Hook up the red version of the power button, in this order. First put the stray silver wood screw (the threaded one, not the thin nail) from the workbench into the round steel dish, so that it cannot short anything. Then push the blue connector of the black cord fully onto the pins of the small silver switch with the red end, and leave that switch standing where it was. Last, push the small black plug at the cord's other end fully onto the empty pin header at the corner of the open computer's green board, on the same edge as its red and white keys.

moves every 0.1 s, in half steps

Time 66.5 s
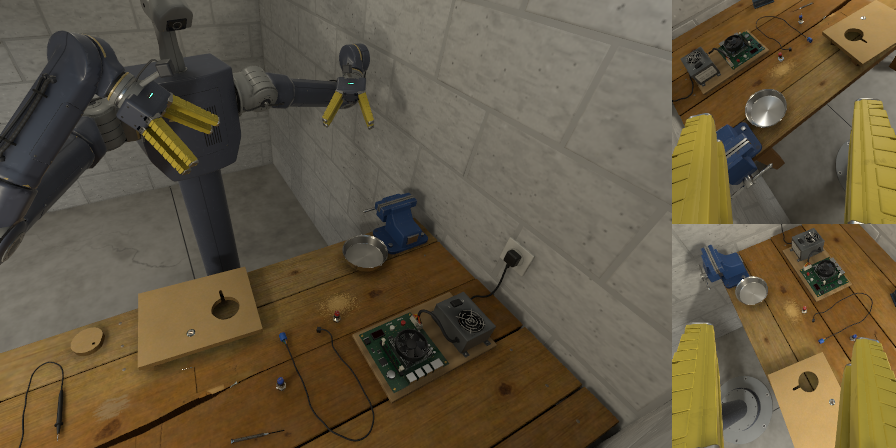C542 R440595409574568502492511401110e355611357 L517625502493558419401505512110e518647615

R500500500500500500460
R501512490502502504460
R504534474505508510460
R508556455505514516500
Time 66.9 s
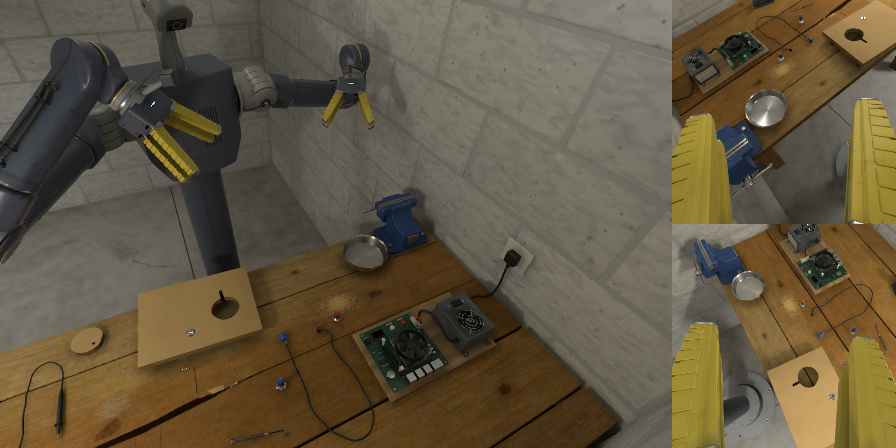C542 R440600405570571501488513402101e354612356 L517625502493558419401505512110e518647615

R511570445508516519460
R509578439508518519460
R508582437506518518460
R509582439505516516460
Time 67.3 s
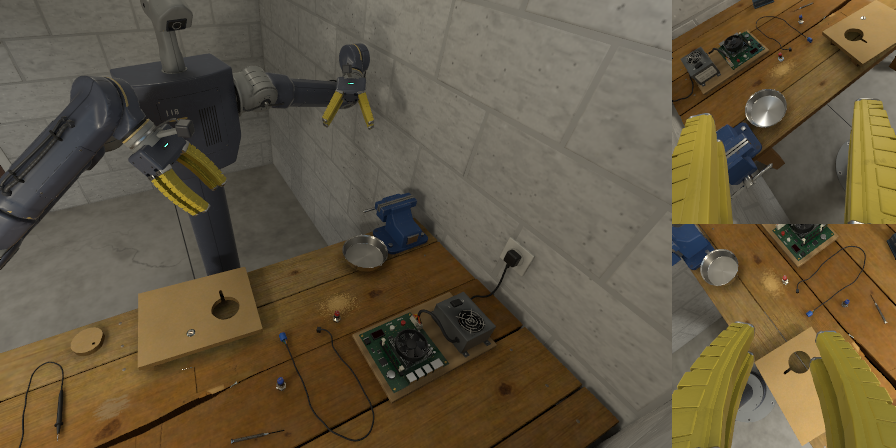C542 R443617392559580497474516405048e349619356 L517625502493558419401505512110e518647615

R509584439505514514470e484542501
R509584439503514514500e486540503
R509584439503514514500e488534503
R507582441501514512500e488532503
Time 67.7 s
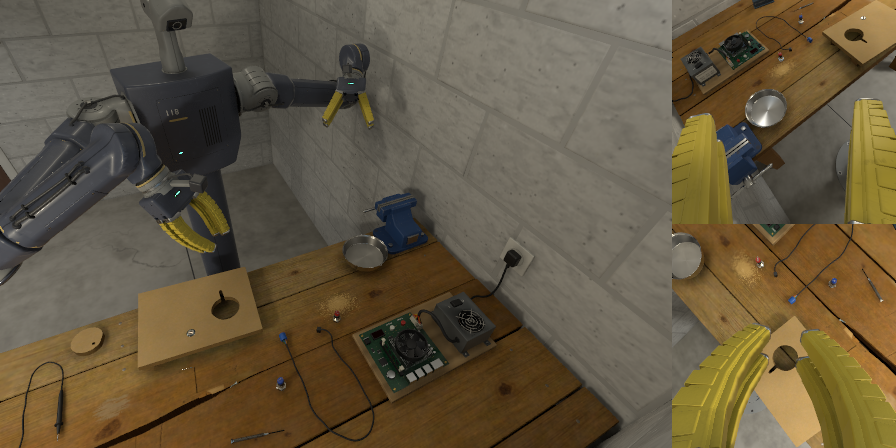C542 R445636378550586494462516409027e345627357 L517625502493558419401505512110e518647615

R507584441501514512500
R509584443501514512500
R509586443501514512500
R507586445501514512500
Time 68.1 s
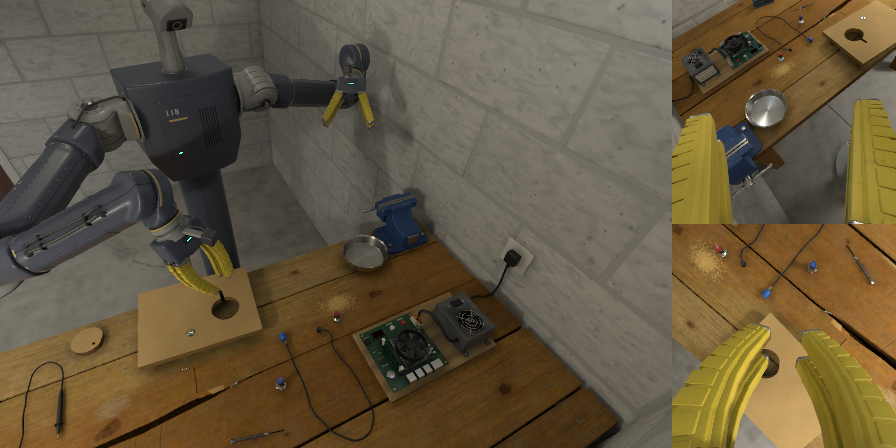C542 R446652367542590491453513413027e344634358 L517625502493558419401505512110e518647615

R507586445501514510500
R507588447501514510500
R508586449499514512500
R508588451499514512500e521534508
